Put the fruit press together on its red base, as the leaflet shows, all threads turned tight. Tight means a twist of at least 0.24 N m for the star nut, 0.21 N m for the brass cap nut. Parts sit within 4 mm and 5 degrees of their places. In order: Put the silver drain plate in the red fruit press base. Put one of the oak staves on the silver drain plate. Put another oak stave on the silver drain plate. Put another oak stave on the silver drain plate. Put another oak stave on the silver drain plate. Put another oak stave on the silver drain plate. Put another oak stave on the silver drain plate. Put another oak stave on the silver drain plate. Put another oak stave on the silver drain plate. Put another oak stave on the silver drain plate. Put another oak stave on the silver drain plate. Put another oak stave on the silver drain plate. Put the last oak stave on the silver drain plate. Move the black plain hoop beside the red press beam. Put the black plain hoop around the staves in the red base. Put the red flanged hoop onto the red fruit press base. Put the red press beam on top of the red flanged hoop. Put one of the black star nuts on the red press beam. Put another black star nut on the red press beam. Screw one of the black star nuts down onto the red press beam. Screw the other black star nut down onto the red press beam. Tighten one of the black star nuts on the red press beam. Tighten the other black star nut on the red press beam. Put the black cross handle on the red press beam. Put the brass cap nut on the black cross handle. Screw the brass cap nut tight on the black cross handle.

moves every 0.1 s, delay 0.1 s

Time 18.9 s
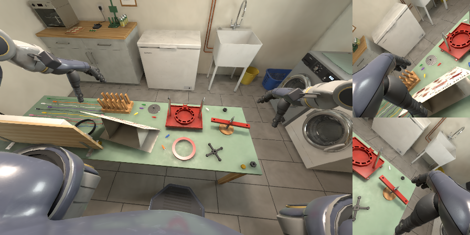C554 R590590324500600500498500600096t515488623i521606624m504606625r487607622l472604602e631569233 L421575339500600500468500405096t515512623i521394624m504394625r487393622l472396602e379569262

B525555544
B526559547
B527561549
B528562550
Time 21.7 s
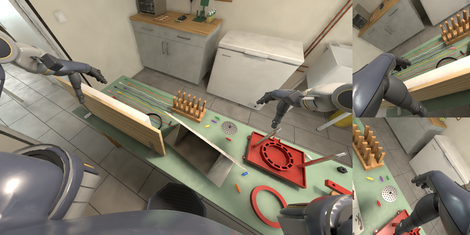C554 R590591323500600500498500600096t515488623i521606624m504606625r487607622l472604602e630569235 L421576339500600500468500405096t515512623i521394624m504394625r487393622l472396602e378568261

hold
R500500499
hold
hold
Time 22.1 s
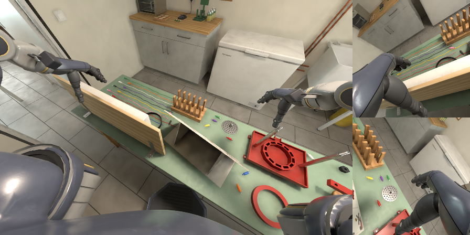C554 R590590323500600500498500600096t515488623i521606624m504606625r487607622l472604602e630569236 L422575339500600500468500405096t515512623i521394624m504394625r487393622l472396602e378569262

hold
Rr500499500
Ri501500500m501500500r500480501l501492504
Ri502500500m502500500r501448487l503463506
Ri502500500r502438457l507439486
Rr502460447l506448460
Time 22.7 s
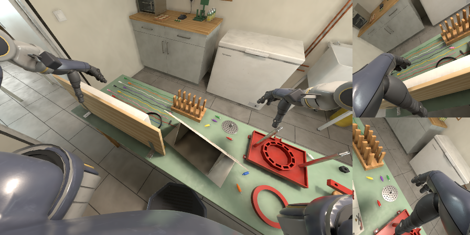C554 R590590323500600500498500600096t515488623i522605624m505606625r488580621l473590608e630569236 L422575339500600500468500405096t515512623i521394624m504394625r487393622l472396602e378569262

Rl504475456
Rr501499488
Rr500500498
R500502500r500500498l501500498
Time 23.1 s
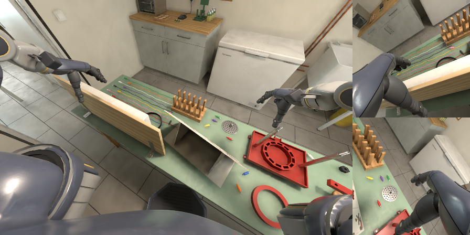C554 R590590323500600500498500600096t515488623i523606624m506606625r490540569l479538564e630569236 L422575339500600500468500405096t515512623i521394624m504394625r487393622l472396602e378569262

R501514506500503500500r500500498l501500498
R502527513501507500500r500500498
R503540520501510500500r500500498l500500498
R503549525502511500500e494523514
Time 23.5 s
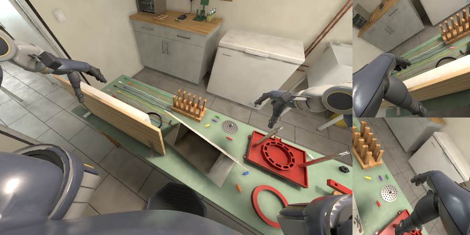C554 R591596327500600500503500600096t515488623i523606624m506606625r490540567l479538561e629572238 L422575339500600500468500405096t515512623i521394624m504394625r487393622l472396602e378569262

R503553527502512499500e493525515
R503553527502512499500l500501499e490527518
R503553527502512500500e487529519
R503554527503513499500t500504501i500493501m500496500e485529519
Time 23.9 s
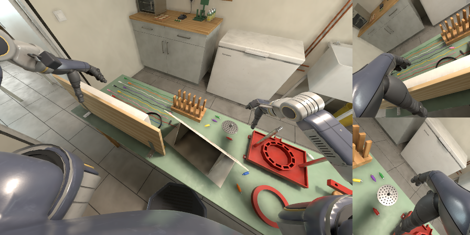C554 R592618339500600502520498598096t515488623i523606624m506606625r490540566l479539560e626583244 L422575339500600500468500405096t515512623i521394624m504394625r487393622l472396602e378569262

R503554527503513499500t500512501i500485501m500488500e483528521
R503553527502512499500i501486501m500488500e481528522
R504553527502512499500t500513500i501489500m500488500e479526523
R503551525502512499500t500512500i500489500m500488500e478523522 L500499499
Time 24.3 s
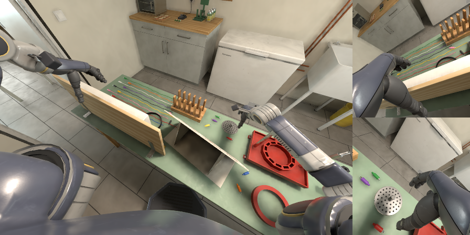C554 R594642351502600504538496592081t515498624i523592626m506596625r490540566l479539559e619595253 L422575339500600500468500405096t515512623i521394624m504394625r487393622l472396602e378569262

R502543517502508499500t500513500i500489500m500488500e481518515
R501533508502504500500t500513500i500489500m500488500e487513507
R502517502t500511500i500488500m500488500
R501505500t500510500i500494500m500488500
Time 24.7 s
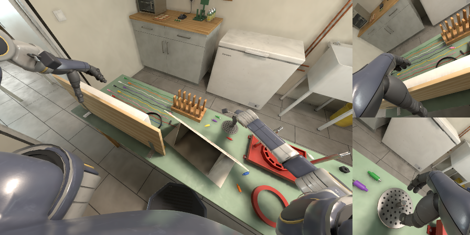C554 R595661359503600505549494587052t515513624i524578626m506581625r490540566l479539559e611603260 L422575339500600500468500405096t515512623i521394624m504394625r487393622l472396602e378569261

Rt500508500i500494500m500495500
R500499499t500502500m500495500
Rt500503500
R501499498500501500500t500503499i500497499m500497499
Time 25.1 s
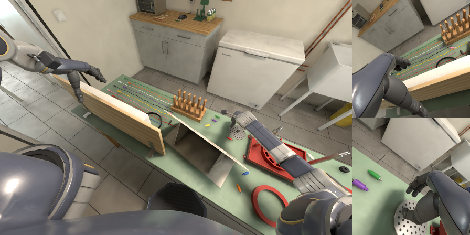C554 R595663359503600506549493587032t515523624i524569626m506571625r490540566l479539559e611604260 L422575339500600500468500405096t515512623i521394624m504394625r487393622l472396602e378569262

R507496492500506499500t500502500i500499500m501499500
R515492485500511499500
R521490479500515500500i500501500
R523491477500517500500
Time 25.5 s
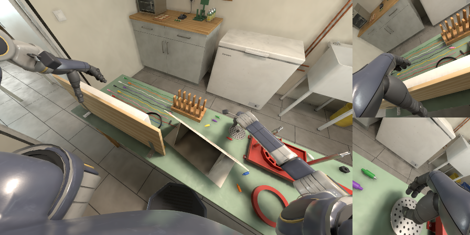C554 R598661356504600506556493582028t515525624i524568626m507568625r490540566l479539559e611605257 L422575339500600500468500405096t515512623i521394624m504394625r487393622l472396602e378569261

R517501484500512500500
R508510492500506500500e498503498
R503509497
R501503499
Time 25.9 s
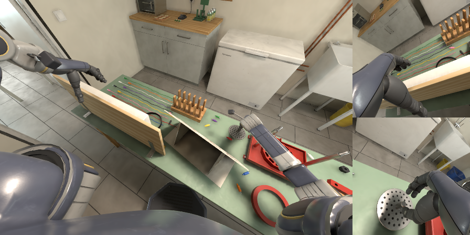C554 R605661350505600505570493571028t515525624i524568625m507568625r490540566l479539559e610607253 L422575339500600500468500405096t515512623i521394624m504394625r487393622l472396602e378569262

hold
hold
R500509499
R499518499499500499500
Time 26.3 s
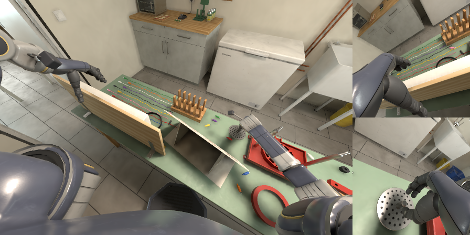C554 R605662349505600505570493571028t515525624i524568625m507568625r490540566l479539559e610607253 L422575339500600500468500405096t515512623i521394624m504394625r487393622l472396602e378569262

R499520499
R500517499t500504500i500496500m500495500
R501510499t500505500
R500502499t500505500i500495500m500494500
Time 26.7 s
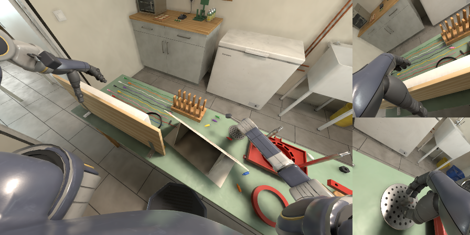C554 R605670349506600504570493571027t515526624i524567625m507567626r490540566l479539559e608609253 L422575339500600500468500405096t515512623i521394624m504394625r487393622l472396602e378569261

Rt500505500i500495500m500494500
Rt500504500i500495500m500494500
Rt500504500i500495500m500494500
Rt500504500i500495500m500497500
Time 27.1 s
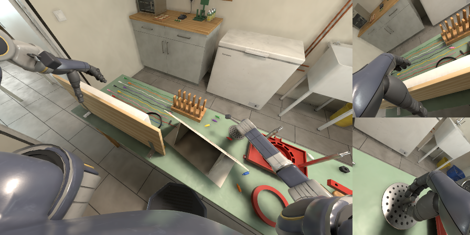C554 R605671349506600504570493571013t515532624i524561625m507559626r490540566l479539559e607610253 L422575339500600500468500405096t515512623i521394624m504394625r487393622l472396602e378569262

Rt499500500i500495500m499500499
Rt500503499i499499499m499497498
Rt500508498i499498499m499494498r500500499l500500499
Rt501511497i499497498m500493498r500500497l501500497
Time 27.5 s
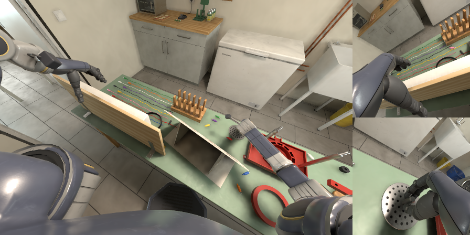C554 R605671349506600504570493571010t515533625i524558626m506558625r490540566l479539559e607610253 L422575339500600500468500405096t515512623i521394624m504394625r487393622l472396602e378569262

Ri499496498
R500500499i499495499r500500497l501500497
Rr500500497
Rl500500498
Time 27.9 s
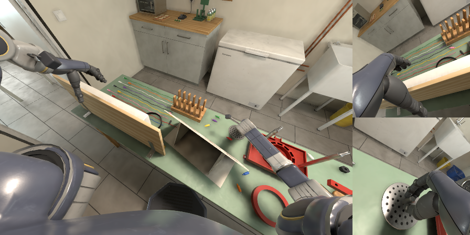C554 R605671349506600504570493571008t515534624i524558625m506557626r490540563l479539556e607610253 L422575339500600500468500405096t515512623i521394624m504394625r487393622l472396602e378569262

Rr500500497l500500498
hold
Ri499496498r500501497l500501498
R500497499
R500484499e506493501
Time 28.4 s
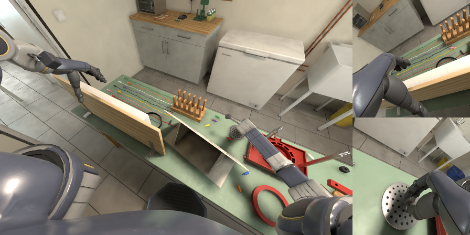C554 R605671349506600504570493571008t515534625i524557626m506557626r490540559l479540553e607610253 L422575339500600500468500405096t515512623i521394624m504394625r487393622l472396602e378569262

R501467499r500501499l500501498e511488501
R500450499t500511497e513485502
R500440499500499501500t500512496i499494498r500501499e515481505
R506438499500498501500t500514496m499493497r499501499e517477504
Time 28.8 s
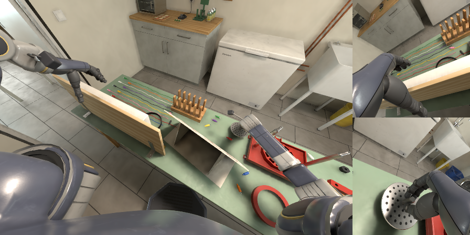C554 R605658349506600504570493571008t516534625i524558625m506556626r490541557l478541551e611606253 L422575339500600500468500405096t515512623i521394624m504394625r487393622l472396602e378569261

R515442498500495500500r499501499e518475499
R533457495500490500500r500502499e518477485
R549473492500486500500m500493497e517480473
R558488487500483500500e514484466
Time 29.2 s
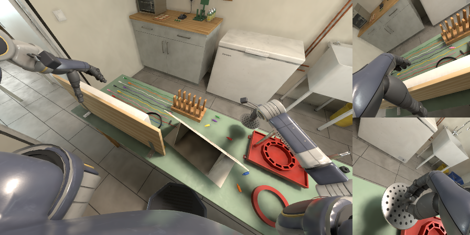C554 R612635348505600505564493576007t515535625i524557625m506557626r490542556l478541551e619596251 L422575339500600500468500405096t515512623i521394624m504394625r487393622l472396602e378569261

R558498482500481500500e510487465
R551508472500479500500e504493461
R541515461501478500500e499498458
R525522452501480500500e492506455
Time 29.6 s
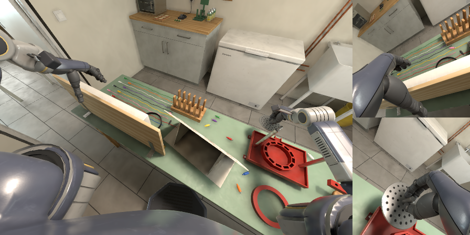C554 R636634341503600505540494591007t515535625i524557625m506557626r490543556l478541551e623590235 L421575339500600500468500405096t515512623i521394624m504394625r487393622l472396602e377569261

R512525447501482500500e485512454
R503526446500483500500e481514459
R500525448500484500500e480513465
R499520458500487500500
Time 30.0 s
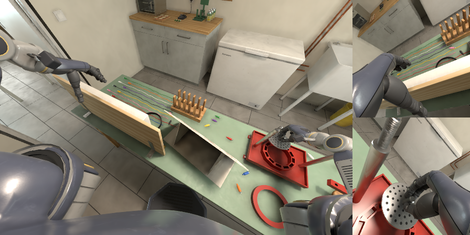C554 R643645319502600507514493599007t515535625i524557625m506557626r490543556l478541551e617594216 L421575339500600500468500405096t515512623i521394624m504394625r487393622l472396602e377569262

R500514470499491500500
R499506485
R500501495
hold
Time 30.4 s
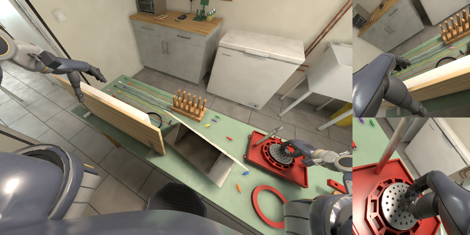C554 R643652306501600507500493600007t515535625i524557625m506557626r490543556l478541551e611598208 L422575339500600500468500405096t515512623i521394624m504394625r487393622l472396602e377569262

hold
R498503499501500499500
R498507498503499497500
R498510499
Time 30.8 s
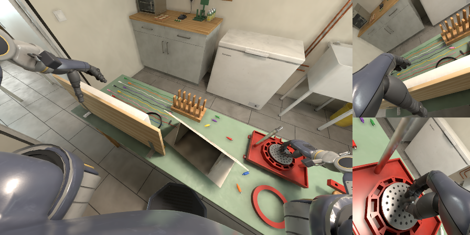C554 R643653306501600507500493600007t515535625i524557625m506557626r490543556l478541551e611599207 L422575339500600500468500405096t515512623i521394624m504394625r487393622l472396602e377568262

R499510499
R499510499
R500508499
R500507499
